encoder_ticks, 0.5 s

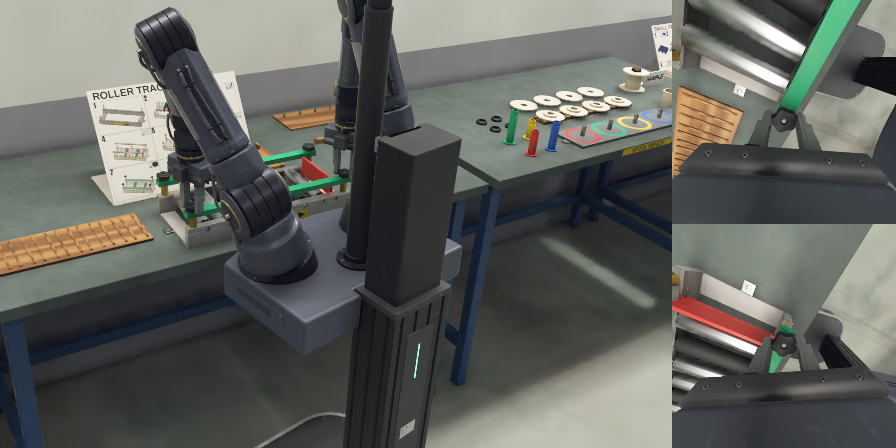R joints -51 33 -76 132 25 33 28, 309 -277 113, 0 0 -100, -93 -36 0, 33. L joints -7 29 8 119 -36 43 -36, 382 141 113, 0 0 -100, -98 -19 0, 33. Torso joints 582. Base. Camera -982 1002 981, 62 -61 -49, -67 -74 6
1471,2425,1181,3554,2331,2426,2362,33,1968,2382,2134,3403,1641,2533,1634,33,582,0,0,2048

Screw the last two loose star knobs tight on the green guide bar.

1431,2565,1070,3556,2553,2518,2761,27,2088,2394,2281,3405,1555,2575,1025,27,580,0,0,2048
